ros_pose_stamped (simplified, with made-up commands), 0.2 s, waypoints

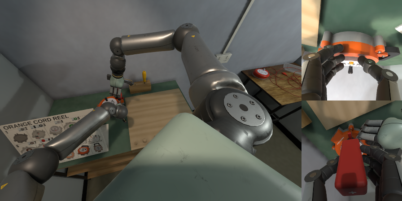R 606 -252 1006, 21 17 -96, -65 76 -1, 36, tips 0 -27 144, 23 25 145, 0 27 146, -23 18 146. L 596 -187 871, 68 -8 -73, 10 99 -1, 26, tips 0 22 143, 23 -26 146, 0 -22 146, -23 -24 147. Base. Head -46 52. Camera 105 -57 1539, 43 -44 -79, -72 -70 0
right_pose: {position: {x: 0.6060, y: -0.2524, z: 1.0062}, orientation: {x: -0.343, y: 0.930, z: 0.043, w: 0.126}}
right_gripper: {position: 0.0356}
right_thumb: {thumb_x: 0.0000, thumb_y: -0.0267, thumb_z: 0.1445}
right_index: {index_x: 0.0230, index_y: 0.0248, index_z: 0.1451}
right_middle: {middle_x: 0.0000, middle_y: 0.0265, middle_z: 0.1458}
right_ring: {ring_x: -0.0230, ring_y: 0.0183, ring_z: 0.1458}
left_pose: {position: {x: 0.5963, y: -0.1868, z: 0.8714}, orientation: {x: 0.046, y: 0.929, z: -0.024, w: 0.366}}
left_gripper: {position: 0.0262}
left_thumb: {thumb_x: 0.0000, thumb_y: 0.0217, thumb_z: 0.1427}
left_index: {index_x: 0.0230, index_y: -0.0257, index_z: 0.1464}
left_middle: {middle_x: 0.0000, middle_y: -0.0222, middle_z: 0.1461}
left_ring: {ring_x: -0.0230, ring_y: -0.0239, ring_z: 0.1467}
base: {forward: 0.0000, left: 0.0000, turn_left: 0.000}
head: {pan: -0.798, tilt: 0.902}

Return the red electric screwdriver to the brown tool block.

right_pose: {position: {x: 0.6046, y: -0.2538, z: 1.0082}, orientation: {x: -0.343, y: 0.930, z: 0.043, w: 0.125}}
right_gripper: {position: 0.0212}
right_thumb: {thumb_x: 0.0000, thumb_y: 0.0051, thumb_z: 0.1309}
right_index: {index_x: 0.0230, index_y: 0.0034, index_z: 0.1382}
right_middle: {middle_x: 0.0000, middle_y: 0.0060, middle_z: 0.1393}
right_ring: {ring_x: -0.0230, ring_y: 0.0109, ring_z: 0.1434}
left_pose: {position: {x: 0.5949, y: -0.1825, z: 0.8614}, orientation: {x: 0.042, y: 0.933, z: -0.022, w: 0.356}}
left_gripper: {position: 0.0474}
left_thumb: {thumb_x: 0.0000, thumb_y: 0.0397, thumb_z: 0.1457}
left_index: {index_x: 0.0230, index_y: -0.0250, index_z: 0.1463}
left_middle: {middle_x: 0.0000, middle_y: -0.0253, middle_z: 0.1466}
left_ring: {ring_x: -0.0230, ring_y: -0.0253, ring_z: 0.1466}
base: {forward: 0.0002, left: 0.0004, turn_left: 0.001}
